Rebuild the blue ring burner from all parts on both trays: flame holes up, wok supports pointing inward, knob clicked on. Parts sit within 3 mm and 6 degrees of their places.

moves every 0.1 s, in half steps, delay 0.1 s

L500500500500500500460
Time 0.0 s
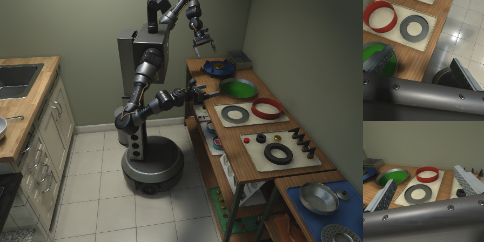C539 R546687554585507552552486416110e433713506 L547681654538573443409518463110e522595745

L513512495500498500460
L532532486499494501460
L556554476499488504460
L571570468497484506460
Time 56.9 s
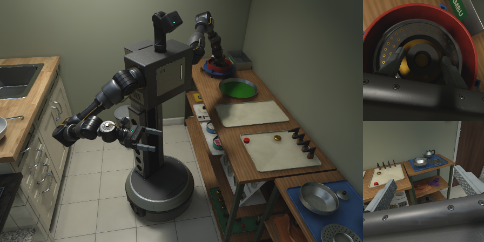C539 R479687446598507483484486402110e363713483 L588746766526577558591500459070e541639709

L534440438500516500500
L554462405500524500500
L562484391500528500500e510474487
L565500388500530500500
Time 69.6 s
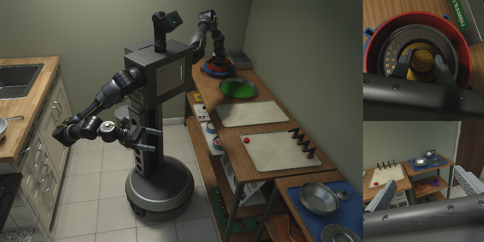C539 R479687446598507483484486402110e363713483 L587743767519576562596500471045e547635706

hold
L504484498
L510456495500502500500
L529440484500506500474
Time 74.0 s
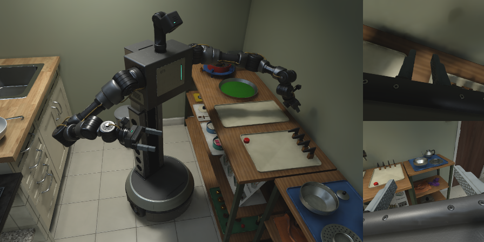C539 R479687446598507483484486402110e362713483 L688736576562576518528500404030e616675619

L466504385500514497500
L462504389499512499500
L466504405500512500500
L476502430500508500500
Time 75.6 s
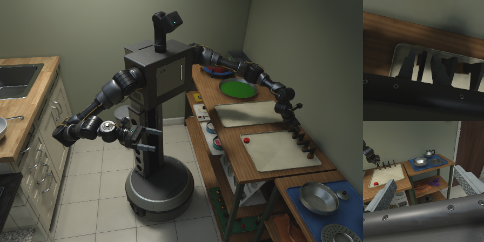C539 R479687446598507483484486402110e362713483 L683750547565576511516500401030e612682595

L503512500
hold
L499498501500500500470
hold
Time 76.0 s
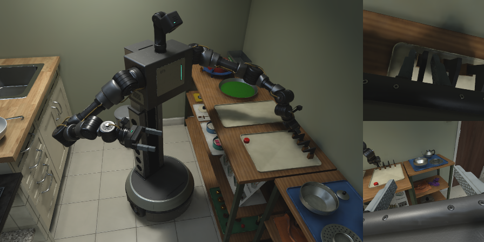C539 R479687446598507483484486402110e362713483 L684753547565576510516500401030e611684595

L500500500
hold
hold
L500500500
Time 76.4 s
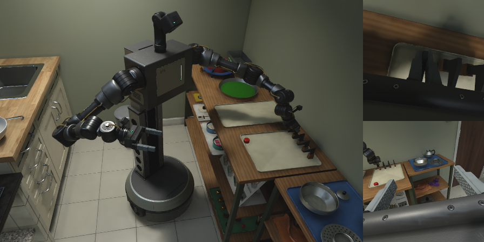C539 R479687446598507483484486402110e362713483 L684753547565576510516500401008e611684595

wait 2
L500468500
L497436503
L492408517500502500500
L484412540500506500500e520454560
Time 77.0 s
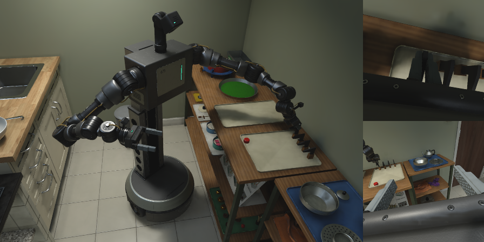C539 R479687446598507483484486402110e362713483 L684746548565576510516500401008e612681596

L474434571500508500500
L464464599500510500500
L459488613500512500500e509480638
L459494616501514501500e501468639
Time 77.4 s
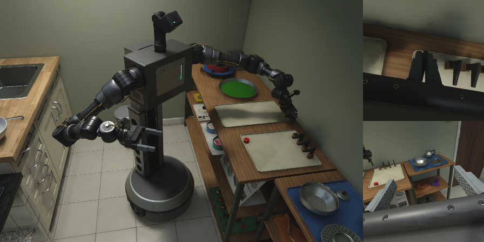C539 R479687446598507483484486402110e363713483 L678734562566575506510500400008e616675612

L455496614501514501500e491466637
L453496613501514501500
L453496613500514503500
L455494614500512503500
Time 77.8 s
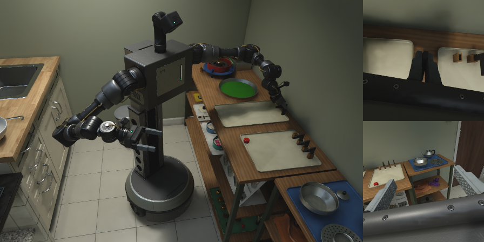C539 R479687446598507483484486402110e362713483 L668733587566575499499500400008e613670646

L456496613499512501500
L455496614500514500500
L456494613500514500500
L455492614500514500500
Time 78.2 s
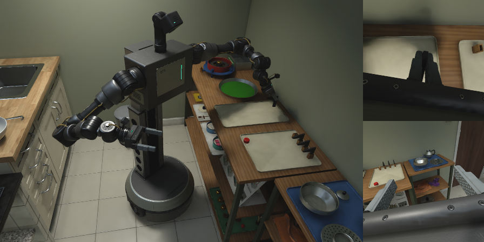C539 R479687446598507483484486402110e362713483 L660732609565576494490500400008e601667672

L456494613500514500500
L456494613500514500500
L455494612500514500500
L456492610500514500500
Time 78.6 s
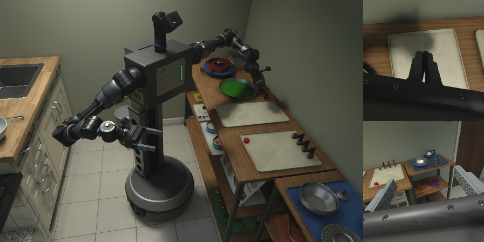C539 R479687446598507483484486402110e362713483 L652731628564576488482500402008e586662689

L456492610500514500500e383470574
L455494612500514500500
L455494612499514501500
L453494613501512501500
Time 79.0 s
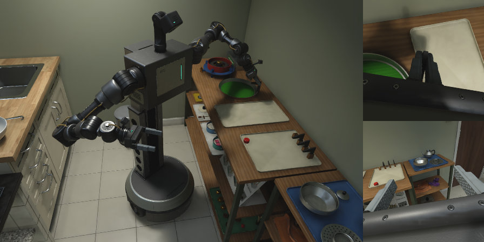C539 R479687446598507483484486402110e363713483 L644730650563576482473500404008e563656704

L456492613501512501500e395486532
L455494612500514500500
L456494610500514500500
L455494612500514500500
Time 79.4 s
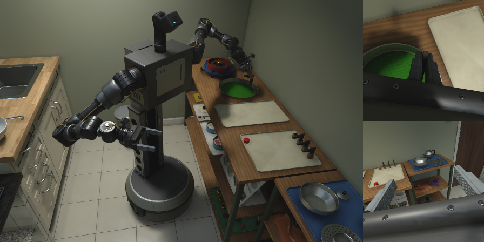C539 R479687446598507483484486402110e362713483 L635729672561576477464500407008e542652711

L456494610500512500500
L456496613500512500500
L458494611500512500500e456494503
L456494613501514501500
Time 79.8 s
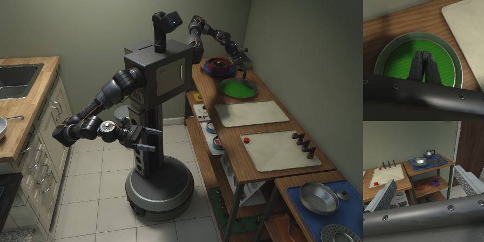C539 R479687446598507483484486402110e362713483 L625728696558576471455500411008e527649712

L455494612501514501500
L455494612501514501500
L455494612500512500500
L458494606500512500500
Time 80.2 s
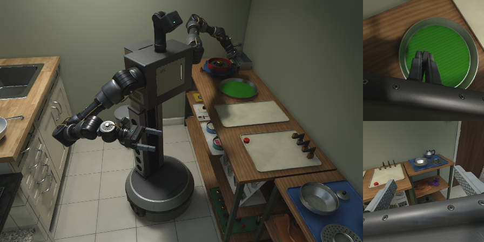C539 R479687446598507483484486402110e363713483 L617727716555576466447500415008e525647712

L464496590500510500500
L472496570500508500500
L484498540
hold
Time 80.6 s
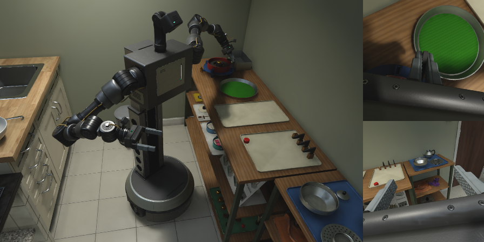C539 R479687446598507483484486402110e363713483 L610726733553576462442500418008e528647712

hold
hold
hold
L503500525501502501500
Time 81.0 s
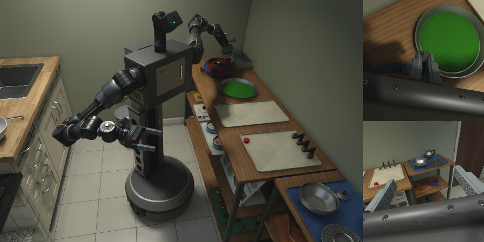C539 R479687446598507483484486402110e363713483 L610726733553576462442500419008e529647712

L508504552
L512510566
L513520562
L508528541
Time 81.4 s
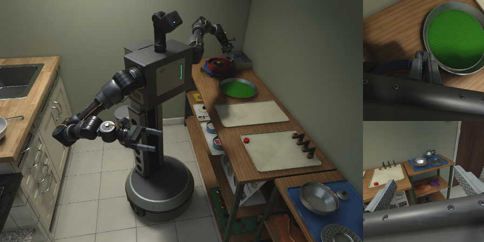C539 R479687446598507483484486402110e363713483 L612728743552577462441500419008e536651712

L503534520
L499538504
L500534500
L500524500
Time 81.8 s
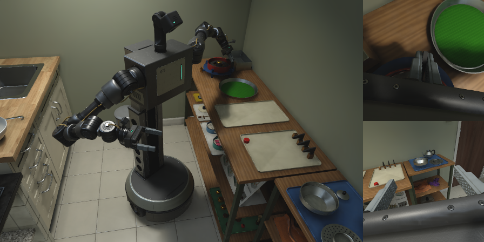C539 R479687446598507483484486402110e363713483 L612735747552577462441500419008e543660711

hold
hold
hold
hold
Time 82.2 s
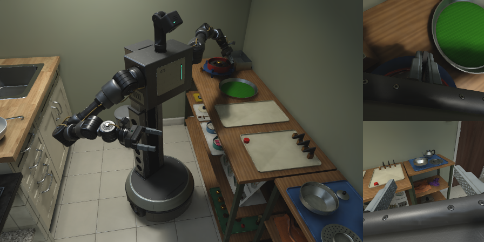C539 R479687446598507483484486402110e363713483 L613737747552577462441500419008e543661711

hold
L500510500
L500520500
L500526500
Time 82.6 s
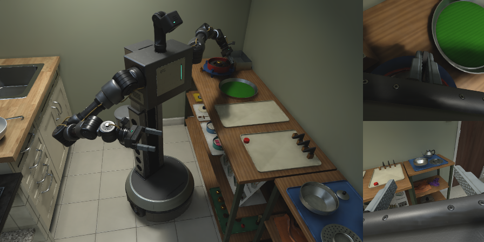C539 R479687446598507483484486402110e363713483 L612738747552577462441500419008e543661711

L500524500500500500516
hold
L499504499
hold
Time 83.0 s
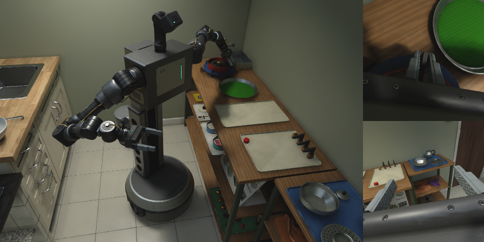C539 R479687446598507483484486402110e363713483 L613742747552577462441500419022e544665711

L500498500
L500476500
L499450499
L490424490
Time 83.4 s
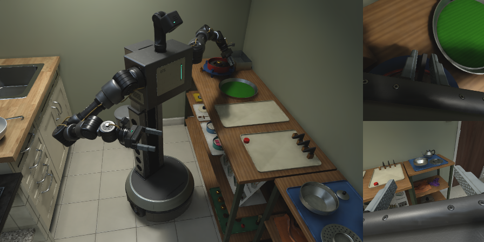C539 R479687446598507483484486402110e363713483 L613739747552577462441500419024e544664711

L480418478
L461444457
L449484443
L456520450e429490505
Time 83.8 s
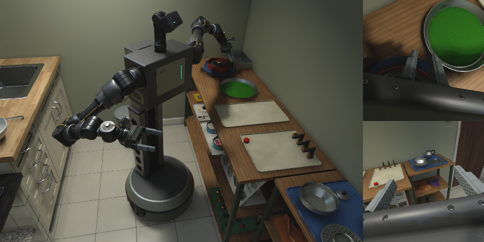C539 R479687446598507483484486402110e363713483 L607727741552577463441500419024e535650712

L474536470e463514504
L491530486e486518503
hold
hold
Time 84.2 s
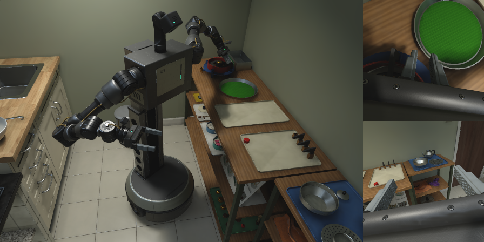C539 R479687446598507483484486402110e362713483 L603732735552577462441500419024e525650713

hold
hold
hold
hold
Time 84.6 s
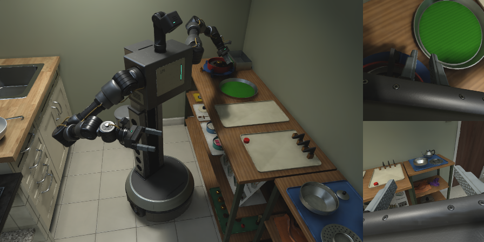C539 R479687446598507483484486402110e362713483 L602732735552577462441500419024e525650713

B500500493
B500500481
R499500499 B500500466
R499500499 L503500497 B500500453
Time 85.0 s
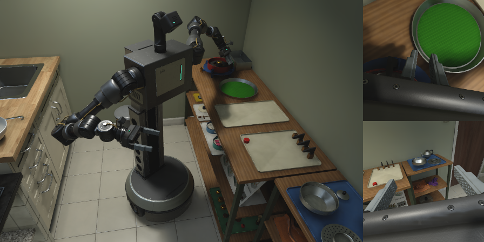C539 R475687446598507480481486403110e360713485 L607732731551577461439500421024e527650711

R497500500 B500500442
L503500497 B500500433
L501500499 B500500427
R499500499 B500500422
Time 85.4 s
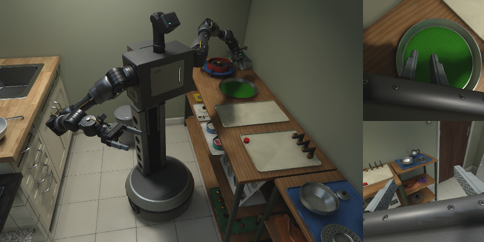C539 R451687446593507464465486407110e346713503 L631732704543577453426500433024e547650700

L500500497 B500500419
B500500420
B500500423
B500500430
